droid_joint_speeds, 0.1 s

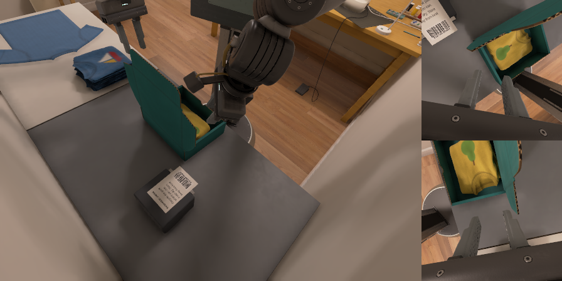R joints 126 42 -113 128 -60 15 -65, 451 -206 256, 12 25 -96, 90 -44 0, 35. L joints 120 11 -130 79 -41 50 -75, 584 85 253, -16 -33 -93, -88 -37 29, 32. Torso joints 697. Base. Camera 916 169 625, -56 -13 -82, -36 93 10

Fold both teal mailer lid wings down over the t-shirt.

[-0.05, 0.12, -0.04, -0.11, 0.03, -0.01, -0.22, 0.68, -0.11, -0.14, 0.06, -0.32, -0.17, 0.10, -0.86, 0.71, 0.007, 0.000, 0.000, 0.00]
